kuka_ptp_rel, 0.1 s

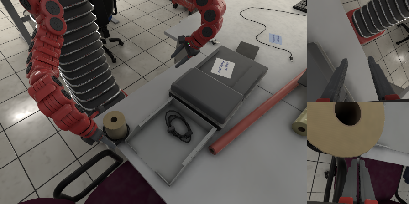R joints -17 11 30 14 68 -29 68, 658 -255 33, 32 29 -90, 92 13 37, 3. L joints -10 34 13 -5 -2 -37 58, 576 202 167, -47 -16 -87, -85 34 40, 44. Torso joints 671. Camera 981 -352 730, -42 43 -80, 69 72 2

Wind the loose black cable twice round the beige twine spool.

R: PTP_REL {A1 -0.09, A2 -0.15, A3 0.03, A4 0.12, A5 0.00, A6 0.16, A7 0.43}
R: GRIP(0.0)
